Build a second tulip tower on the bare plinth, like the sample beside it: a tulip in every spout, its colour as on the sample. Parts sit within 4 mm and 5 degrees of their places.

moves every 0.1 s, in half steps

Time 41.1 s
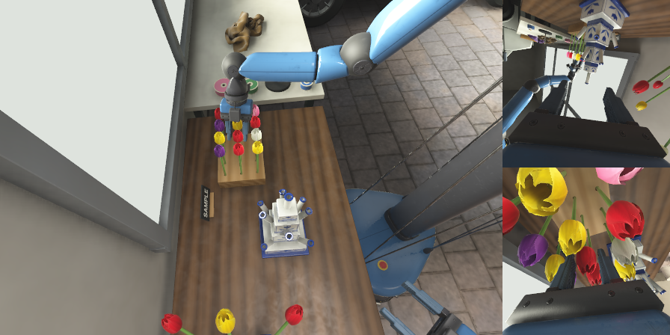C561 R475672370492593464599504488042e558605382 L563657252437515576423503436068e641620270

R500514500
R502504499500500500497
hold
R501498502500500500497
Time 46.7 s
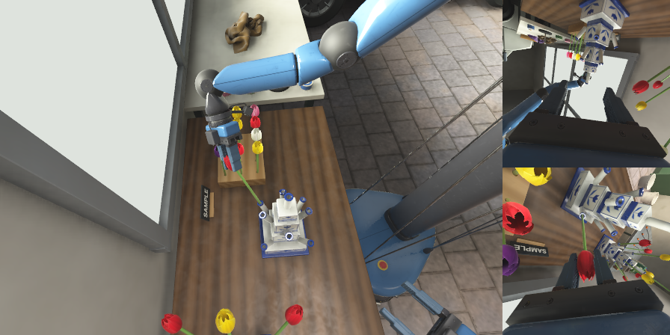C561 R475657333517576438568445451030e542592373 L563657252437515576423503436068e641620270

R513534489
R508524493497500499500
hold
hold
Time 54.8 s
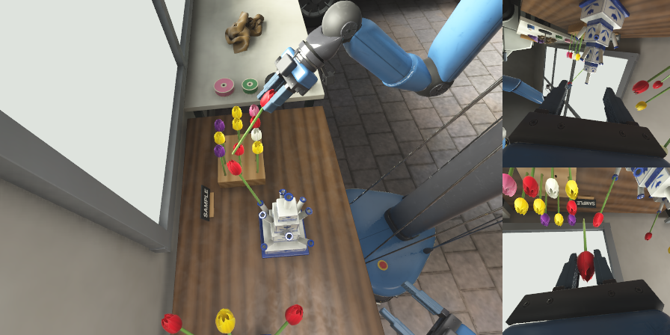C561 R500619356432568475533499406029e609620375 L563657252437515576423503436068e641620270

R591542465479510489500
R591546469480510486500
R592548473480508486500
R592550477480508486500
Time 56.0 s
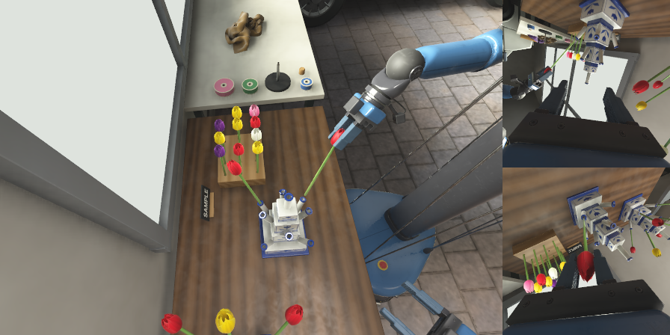C561 R545645344442572461513461409030e655606390 L563657252437515576423503436068e641620270

hold
R497506497
R495514491
R492518490
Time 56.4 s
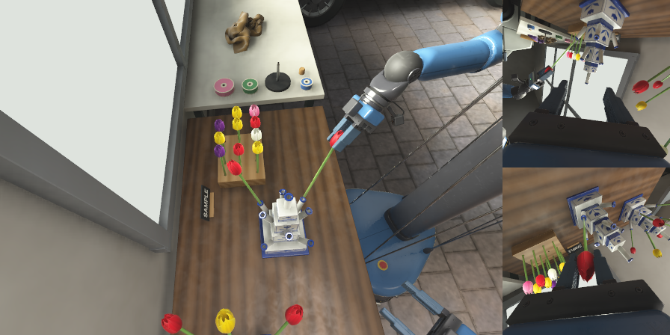C561 R544647343442572461513461409030e654606390 L563657252437515576423503436068e641620270

R490522491
R489526487
R485532484
R485536482
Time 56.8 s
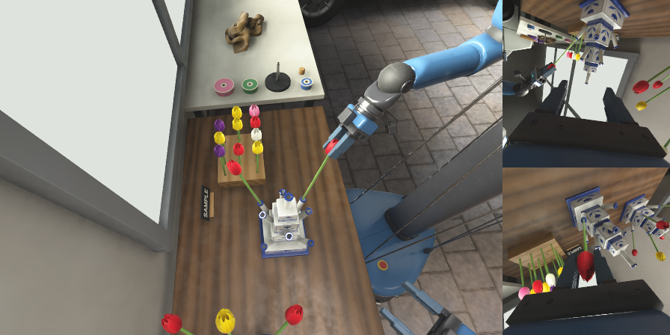C561 R541653340442572461513462409029e650608392 L563657252437515576423503436068e641620270

R485538482
R489536487498500501500
R492530490497500503500
R496518495
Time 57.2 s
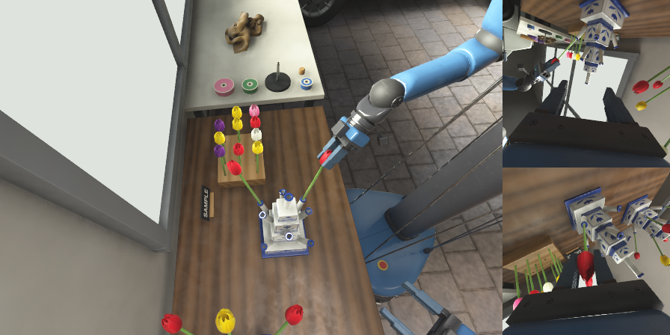C561 R538661337442571461513461409029e646610392 L563657252437515576423503436068e641620270

hold
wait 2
R500498500500500500525
hold
hold
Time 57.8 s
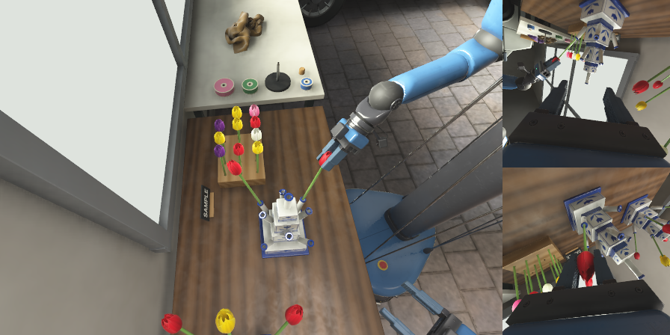C561 R538661337441571460514460409029e646610392 L563657252437515576423503436068e641620270

R500500500
hold
hold
R501496502
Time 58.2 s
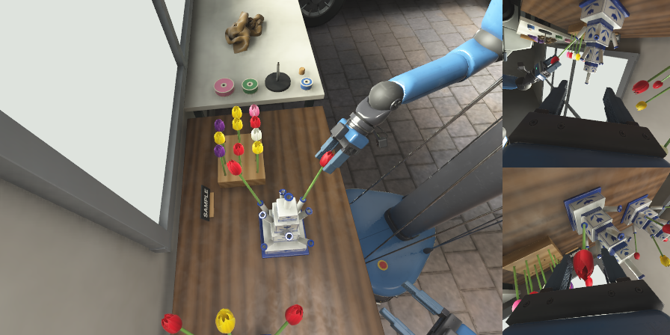C561 R538661337441571460514460409054e646610392 L563657252437515576423503436068e641620270

R507484508
R511472513
R503468514
R490470513503502501500
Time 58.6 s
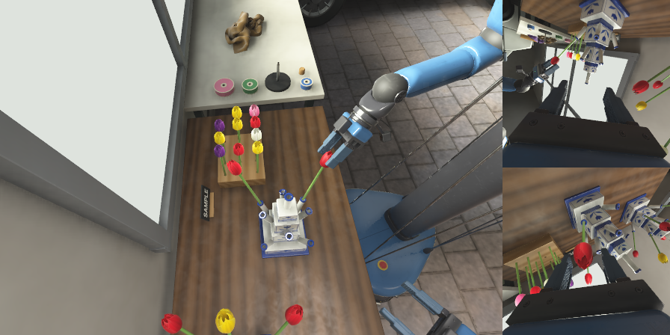C561 R540656339441571460514460409054e648609391 L563657252437515576423503436068e641620270

R463468514505504502500
R437464516508506503500
R418462517510506505500
R409466520512508504497
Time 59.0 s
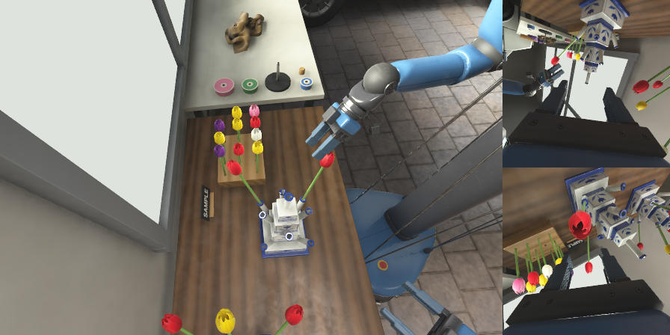C561 R527649342438571467511466407054e640614385 L563657252437515576423503436068e641620270

R406472530514508503500
R409478537515508505500
R413490547516508509500
R420502559517508511497
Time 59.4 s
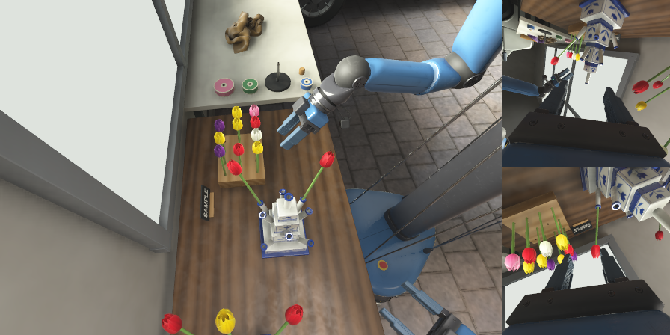C561 R507644350433571478507477403051e623619378 L563657252437515576423503436068e641620270

R431514572517508511500
R443522580516506513497
R453528585515504518500
R461532588514502520500
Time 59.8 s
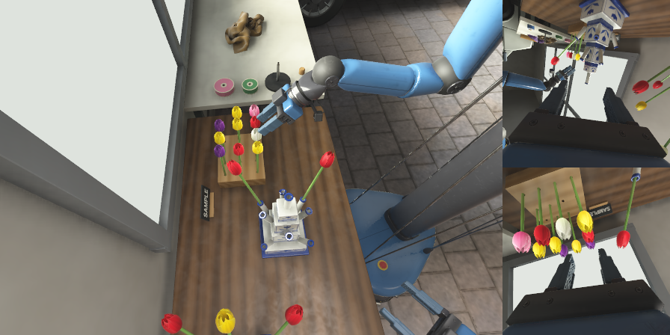C561 R493649367426566489504489401045e616620376 L563657252437515576423503436068e641620270

R469534585512500521500
R473534579512500521500
R481534561508502516500
R490530540506502510500
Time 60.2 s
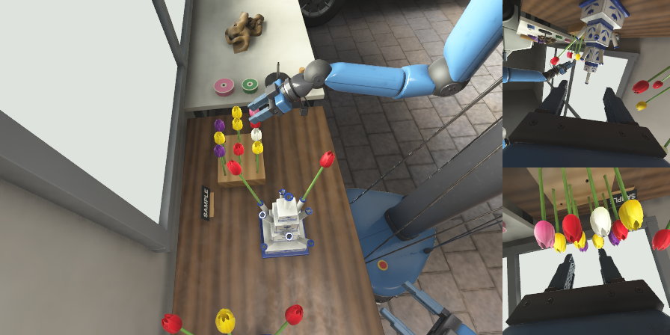C561 R487656383417556494505497400045e614620374 L563657252437515576423503436068e641620270

R497518520505500507500
hold
hold
hold
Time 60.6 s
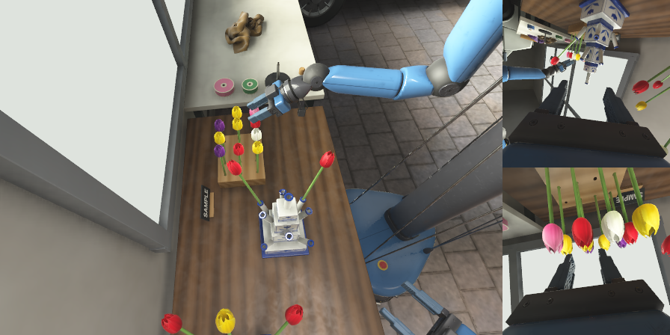C561 R486658386416554495505500400045e614620374 L563657252437515576423503436068e641620270

R501522497
R499544498500500500497
R500550500
R500548500
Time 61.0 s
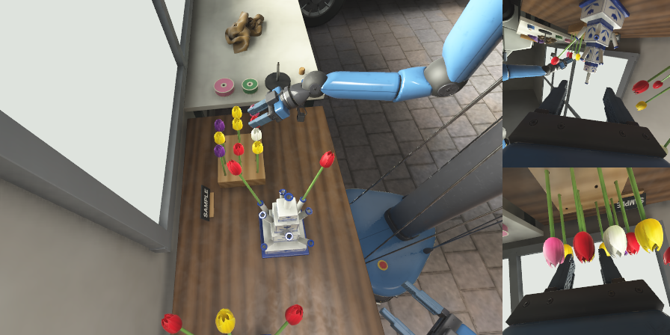C561 R486666386416553495505500400045e613620374 L563657252437515576423503436068e641620270

R500538500
R502528499502500499497
R502514499
R502504499500500500497
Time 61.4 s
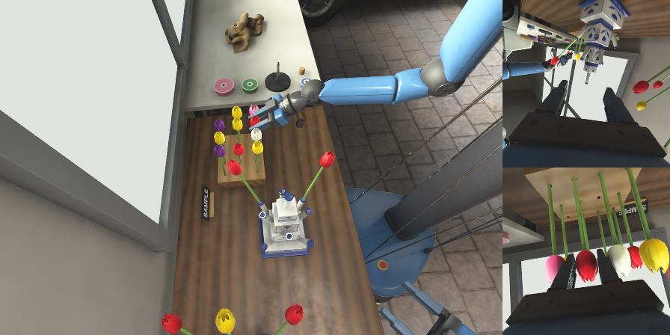C561 R486672386416554496505500400040e612620375 L563657252437515576423503436068e641620270

hold
R501500502500500500497
hold
R500500500500500500497
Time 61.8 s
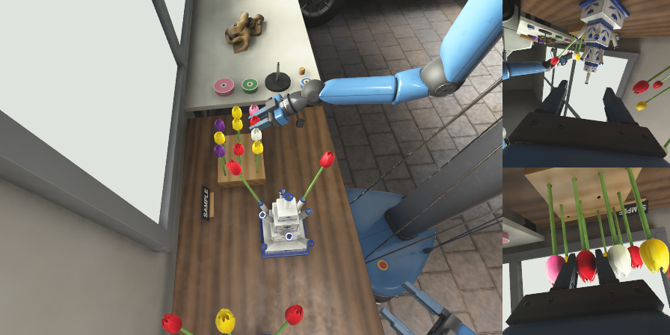C561 R486672386416553496505500400034e612620375 L563657252437515576423503436068e641620270

hold
hold
R500500500500500500497
hold
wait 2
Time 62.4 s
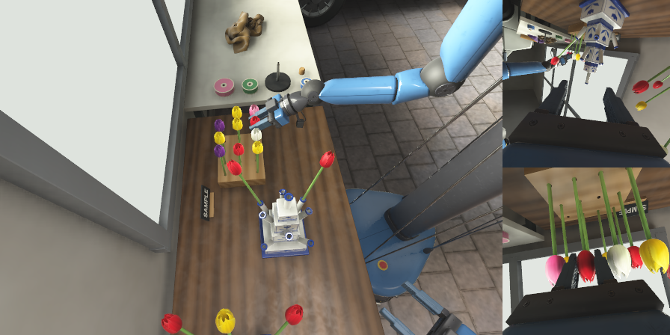C561 R486672386416553496505500400031e612620375 L563657252437515576423503436068e641620270

R500496500500500500497
R500478500
R500456500
R500440500
